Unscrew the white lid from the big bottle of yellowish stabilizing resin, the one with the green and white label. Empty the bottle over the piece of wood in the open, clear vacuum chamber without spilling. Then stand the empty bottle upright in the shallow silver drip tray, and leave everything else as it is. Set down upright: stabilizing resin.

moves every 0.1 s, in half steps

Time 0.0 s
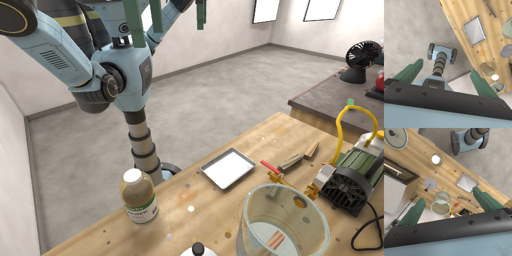C537 R480523351500600500514500599110e415505356 L510533440500600500486500401110e491514504

L500500500500500500462
R509504502502498494500 L500502497
R523512503504496485500e498520473 L501502496500502500500
R542524508511494470500e495548442 L502506491500504500500e492494494
R560538514520490455500e487570423 L502510484500504500500e491494493
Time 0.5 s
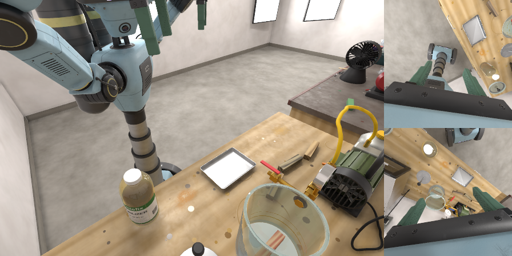C537 R487527352516599506510492599110e414510349 L510534439500600500484500401072e491514503

R565540521533488445500 L502514478500506500500e493496487
R563534527544486441500 L501516476500508500500e491496483
R553524526553486445500 L505520471500510500500e493502477
R540516524560486453500 L509524466500512500500e498510470
R521508519567486464500 L510530462500514500500
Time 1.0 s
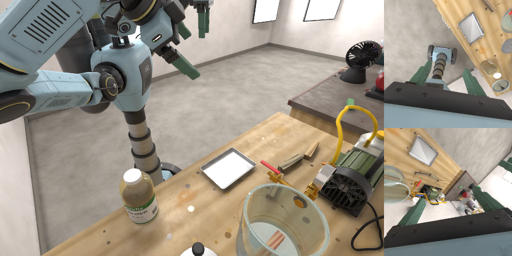C537 R500534359555567550485449585110e410538329 L511540431500600500475500403072e489514497

R503502515572486473500 L508534461500514500500
R484494510575486485500 L507536462500514500500
R468490508577486497500 L506536464498516499500
R453490501573486507500 L503538464498516499500
R440494496572486519500 L503540464500516500500
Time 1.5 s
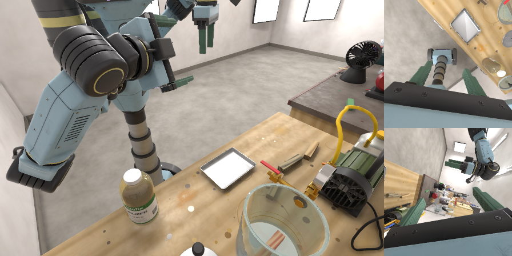C537 R493532361550514586474408530110e417578321 L513550421500600500461500408072e491520489

R425502489571490530500 L504540465500514500500
R410512482566494539500 L506542469500514500500
R403524474560498547500e471604541 L505544474500516500500
R404536470552502554500e449584542 L504544475498516499500
R405554466544508557500e437574547 L504544475498514499500
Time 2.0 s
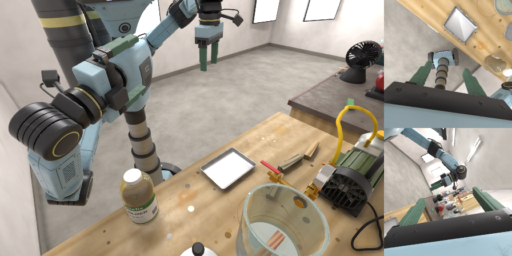C537 R468538354551484585514405473110e415610331 L514562413500600499448499414072e492526482

R408572465535514558500e428566553 L504546475500514500500
R415588466531520558500e420560559 L504548475500516500500
R426600467528524555500e417552567 L503548477500516500500
R435608469526526554500e404540577 L503550480500514500500
R445610472526528551500e404528580 L503550480500514500500
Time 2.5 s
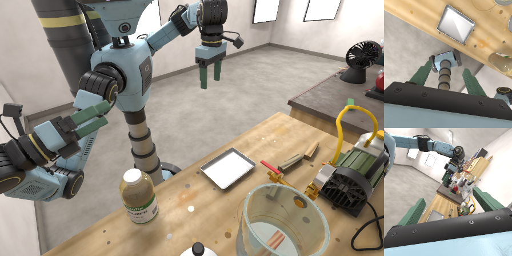C537 R447564345574493567547434441110e393626349 L515575407499600500437500422072e494533477

R454612474526530548500e419524584 L502548481500516500500
R461616472525530545500e433520585 L504544485498514499500
R466620476526530541500e443518588 L505540491498512499500
R466624481526532538500 L502536494500510500500
R470626484527532537500e451508591 L501530496500508500500
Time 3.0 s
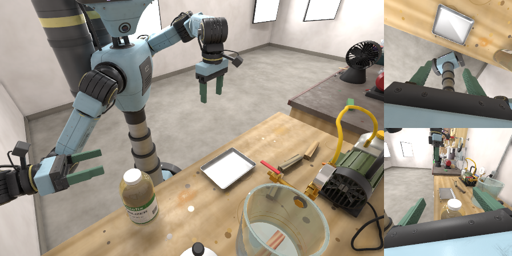C537 R437597339590511542544472414110e375632373 L516586404500600500428500430072e496539475

R476624481527532534500e448492586 L500524497500508500500
R482614484523528529500e463490570 L498518499
R487594487518524522500 L500512497500502500500
R492570491515518517500 L502506497500502500500
R495550491511514511500 L501502498
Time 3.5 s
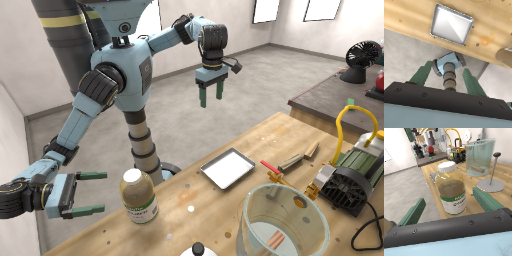C537 R433622335594524525526498404110e367632391 L516590403499600500426500433072e497541475

R496532492507508508500
hold
L500500500
hold
hold
R504504501
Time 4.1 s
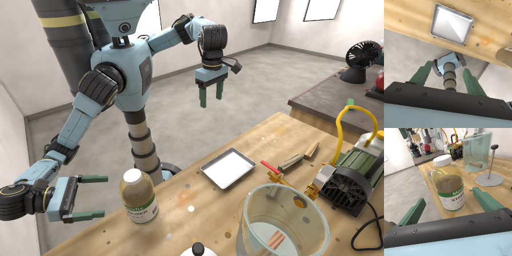C537 R433625334594526523524500403110e367632392 L516590403500600500425500433072e497541475

R510510503
R523524506
R538540507
R550550511
R556552513
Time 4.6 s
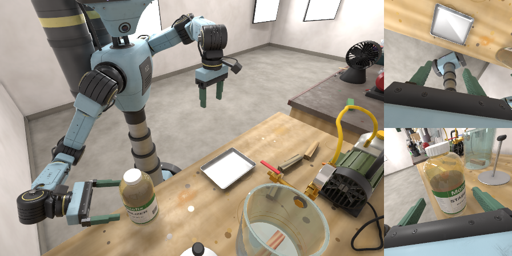C537 R442635337594526524524500403110e372636394 L516590403500600500426500433072e497541475

R559546516
R560534517
R554522515
R545512510
R533506506
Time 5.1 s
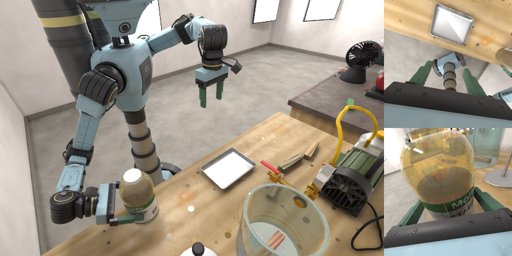C537 R457642340594526524524500403110e379641396 L516590403500600500426500433072e497541475

R525504504
R514502501
hold
hold
R500500500500500500460
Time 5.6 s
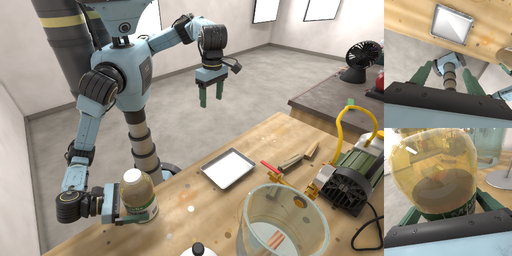C537 R459642340594526523524500403110e381642396 L516590403500600500426500433072e497541475

R500500500500500500460
R500500500500500500460
R500500500500500500460
R500500500500500500490
R500500500500500500490
R500500500500500500490
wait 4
R505492504
R509484507
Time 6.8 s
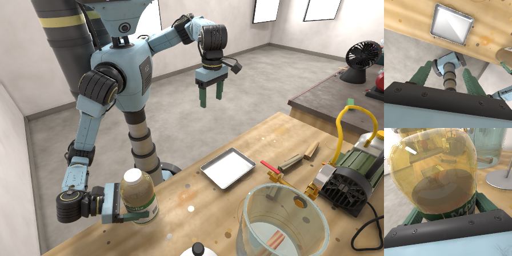C537 R460642341594527523524500403095e381642396 L516590403500600500426500433072e497541475

R519468518500498500500e507504501
R528458529498494499500
R541452545500492497500
R552456556500490497500
R562470567501488498500
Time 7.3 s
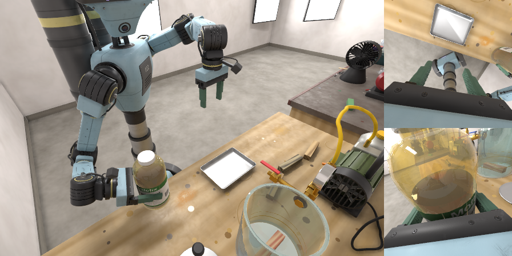C537 R471632352592527529530500405095e383643396 L516590403500600500426500433072e497541475

R567486573501486498500
R567492576500488497500
R568492579498488499500
R566492578500488500500e543518513
R566496575501488498500
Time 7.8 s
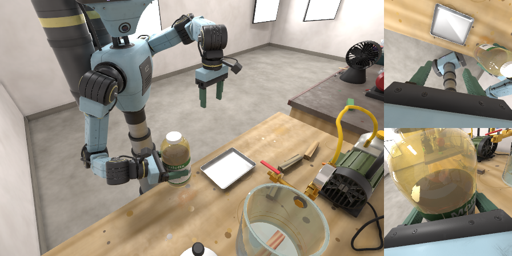C537 R490631372588527540541500409095e392647399 L516590403500600500426500433072e497541475

R566498575501486498500
R566498575501486498500
R567496576500488500500
R566494575500488500500e556512519
R563494575500488497500e558510520
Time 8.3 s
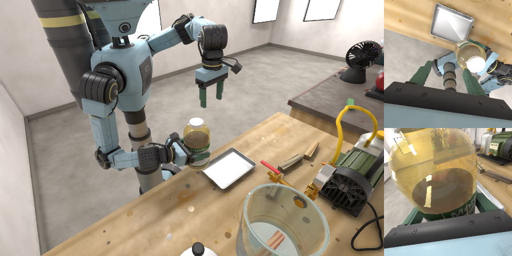C537 R508632392582527550552500414095e406651402 L516590403500600500425500433072e497541475

R558496571501488498500e552508518
R550494560501490498500
R540494547500492500500
R528494532500494500500
R518494519501496498500
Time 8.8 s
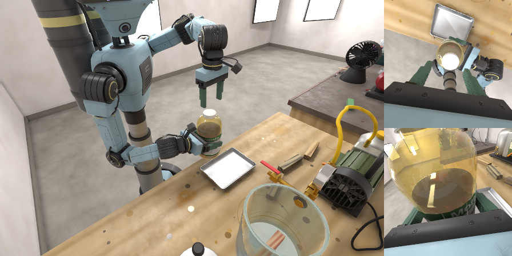C537 R519632405578527556558500419095e417652405 L516590403500600500426500433072e497541475

R509492507
hold
hold
hold
R499496502 L500506500
L498516499
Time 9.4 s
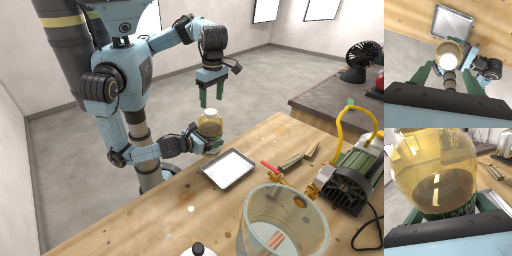C537 R520631406578526556558500419095e418652405 L516591403500600500426500433072e497542475

L494530501
L493538502
L494542501
L497538500
L498526499
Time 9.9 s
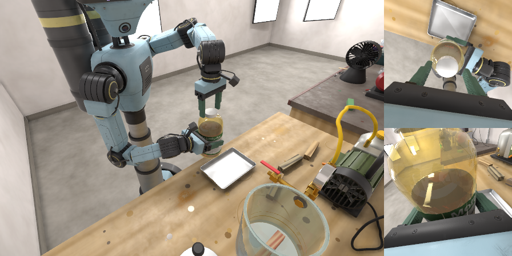C537 R520631406578526556558500419095e418652405 L515601403499600500426500433072e499545476

L500516500
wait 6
L499498502
hold
hold
hold
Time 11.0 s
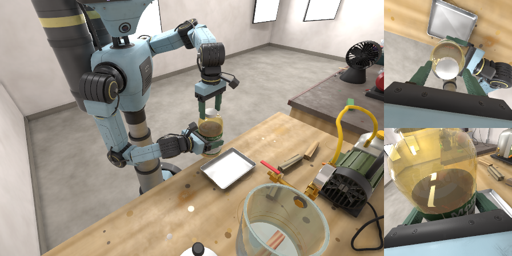C537 R520631406578526556558500419095e418652405 L515602403500600500426500433072e500546476

L499500502500500500460
L499500502500500500460
L500500500500500500460
L498500499500500500460
L498500499498500499490
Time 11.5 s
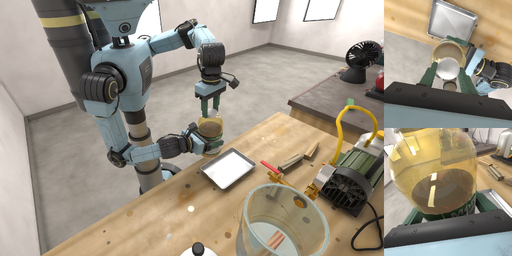C537 R520631406578526557558501419095e418652405 L515602403500600500426500433048e500546476

L497500500498500499490
L499500502500500500490
hold
L498500499
hold
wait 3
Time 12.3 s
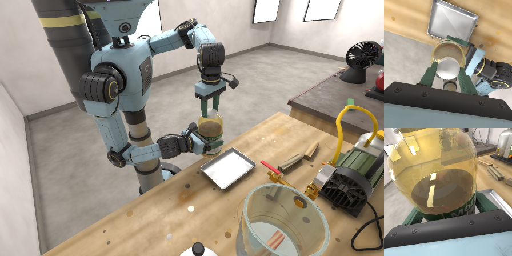C537 R520631406578526557558500419095e418652405 L515602403500600500426500433048e500546476

L500500500500480500500
L500498500498458499500
L501498498497430500500
L501498498497408500500
L501498498498396499500
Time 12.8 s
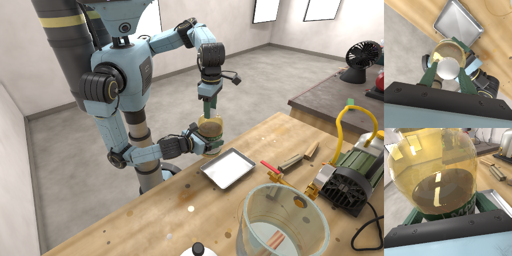C537 R520631406577526558560500420095e418652404 L515602403500600500462500408048e499545476

L500498500500390500500
L500498500500388500500
L501500498500390500500
L500500500500390500500e487482494
L500498500500390500500
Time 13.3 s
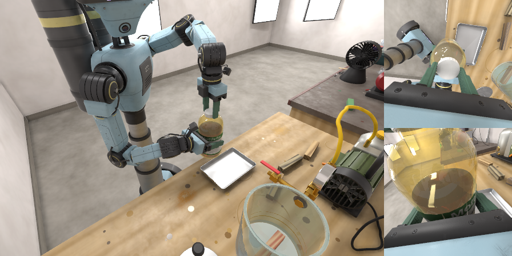C537 R520632406578527557558501419095e418652405 L516602403500600500560500420048e497542475

L497498500501390498500
L498498503500390500500e497494500
L498498503500390500500e500496503
L498498503500390500500e502498501
L499498502502388501500e500498497
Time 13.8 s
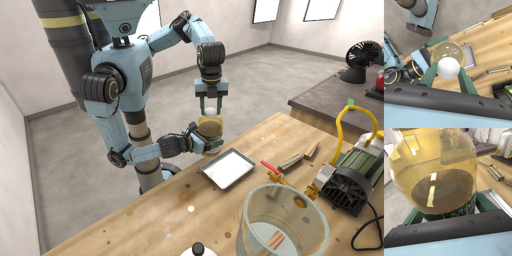C537 R520631406578526557559500419095e418652405 L516602403501600500599499511048e495539475

L499500502500390503500e501504498
L499500502500390503500e500502500
L499500502499390502500e502504501
L497498500499388502500e502502501
L497500500500390503500e503504500
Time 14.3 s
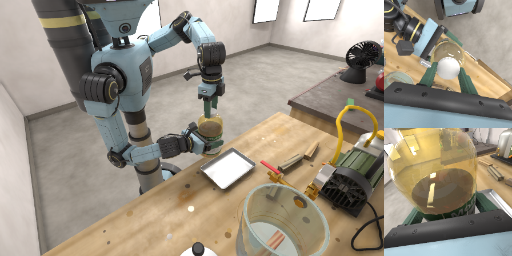C537 R520632406578526556559500419095e418652405 L516602403501600500541500591048e495540475

L497498500500390503500e501502498
L497500500499390502500e502504501
L496500499499388502500e502502501
L496498499499388502500e502502501
L498498499499390502500e502502501
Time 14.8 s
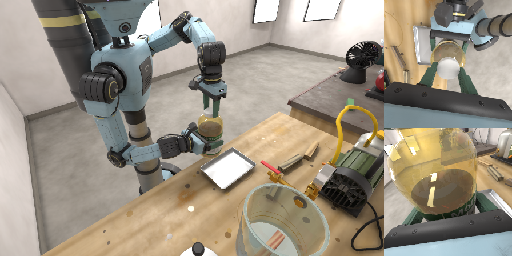C537 R520631406578526557558500419095e418652405 L516601403500600501442500581048e495540474

L498498499497396500500e500498500
L498492499497418500500e502500501
L498484499500448500500
L498476499500466500500
L498470499500476500500e500494503
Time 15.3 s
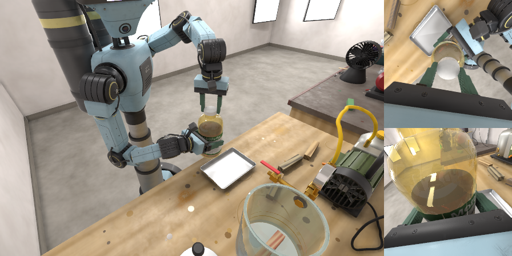C537 R520631406578526557558501419095e418653405 L516599403500600500404500528048e495539474

L499472502500486500500e505500504
L500480503e503502502
L500490503
L499496502
hold
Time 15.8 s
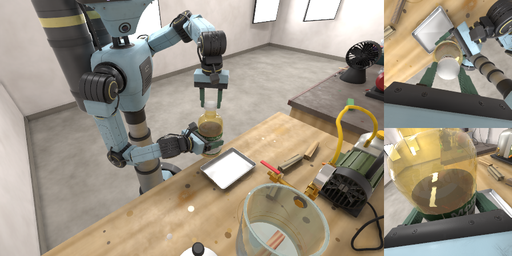C537 R520631406578526556558500419095e418652405 L516594403500600500403500522048e495539475

hold
R498494493 L512500507500504500500
R497490485 L529502515500506500500
R497484472 L555508528498510499500
R495476458 L573518540498516499500
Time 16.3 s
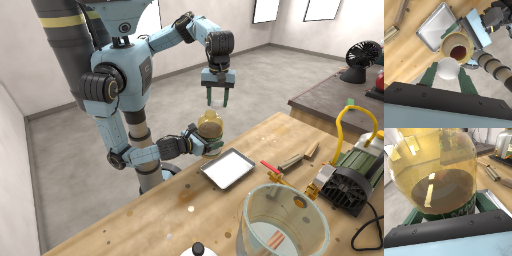C537 R520630402578526557559500419095e419652402 L524595407500600500404500528048e498540477

R492462445e521500460 L582530544497520498500
R493450438500504500500 L583544543498520496500
R498436438 L573560540498520496500
R504426440500504497500 L560574537498522496500
R510414449500506497500 L546592532499522494500
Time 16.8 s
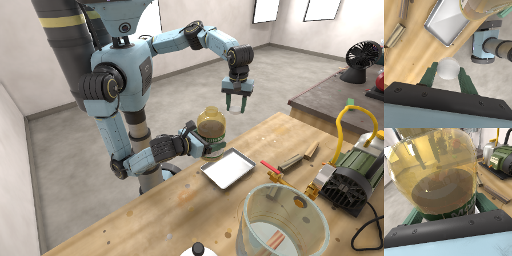C537 R519615385580526554556500417095e427650388 L544611418503600498412503547048e506550484

R511408457500506500500e564478438 L534602524498522496500
R511404460504506501500e571470439 L528608519498520496500
R513408457509508505500e568464439 L525608517497520495500
R517424455517510511500 L519610512497522495500
R520442455524512514500 L509606507498520496500
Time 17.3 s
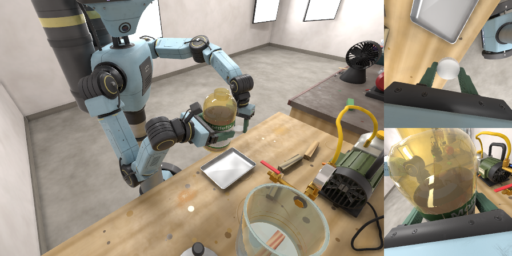C537 R523593374582527551550512414095e444642371 L551641422505600495423508564048e511566488

R524460450528514517500 L502596501500514497500
R528478445528514517500 L498580499500508497500
R528492445526512518500 L500558497500504497500
R527502450526512518500e523482487 L503536500
R521510450528512519500e517486491 L502522501500500500500
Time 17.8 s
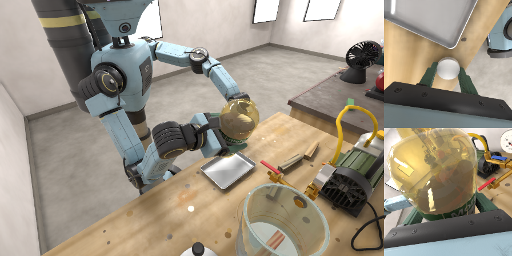C537 R531590360583529549535542416095e452635364 L551658422507600494427509568048e509578485

R516516451527512521500e511488489 L500516500
R512518449527512521500
R510518452525512520500
R507518459522510520500
R505516468521508519500e495490481
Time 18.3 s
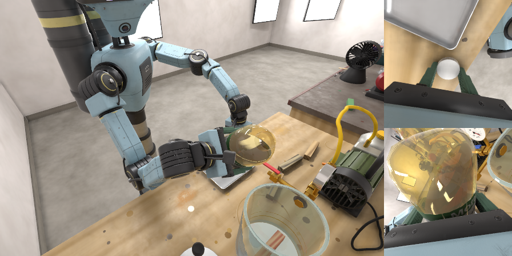C537 R534597347581534548516566427095e454631360 L551660422506600495427508568048e508580484

R504510472517506514500e487490477
R503508477514506511500e486490479
R501504483509504507500
R500500490505502504500
hold
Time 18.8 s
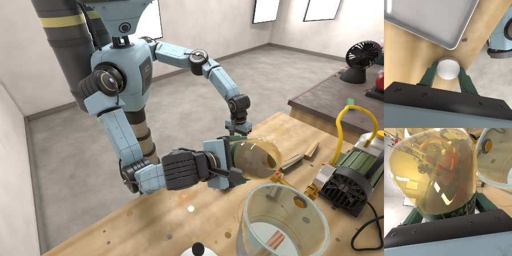C537 R535599342580536548507574433095e452629356 L551660422506600494427508568048e508580484

R500494500502500501500
R499494502
hold
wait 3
R496494502
hold
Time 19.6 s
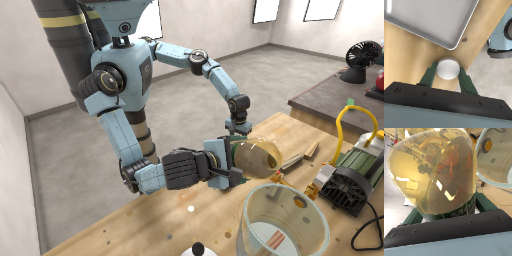C537 R535599342580536548507574433095e452629356 L551660422506600494427508568048e508580484

hold
hold
R498494503508500503500 L499500502500500500524
R498492503515500507500
R498492503520500510500
R496492502521500512500e499494489
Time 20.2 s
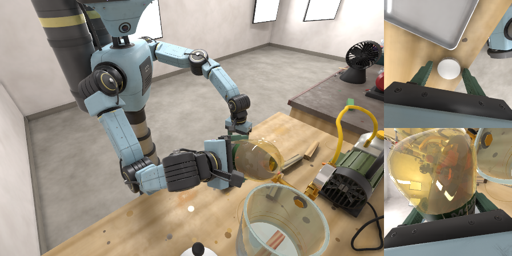C537 R535599343578535552503580441095e453628356 L551660422506600495427508568072e508580484

R496490502523500510500e489492481
R497490500520500510500e493492487
R499492502517500508500 L502490501
R498492503512500507500 L502474501
R498492503511500506500 L499450504
